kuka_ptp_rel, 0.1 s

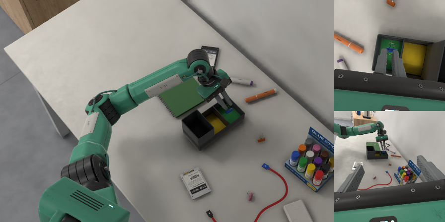R joints 51 19 -11 96 -77 86 -58, 611 -95 371, -2 99 -16, 93 8 35, 110. L joints 16 56 4 95 -103 90 -64, 574 509 90, 34 -36 -87, -91 -37 -20, 11. Torso joints 522. Camera 242 -455 1760, 6 51 -86, 96 -26 -9

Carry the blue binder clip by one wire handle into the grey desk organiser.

L: PTP_REL {A1 -0.37, A2 -0.16, A3 -0.26, A4 -1.17, A5 -0.20, A6 -0.85, A7 -1.46}
L: GRIP(8.4)
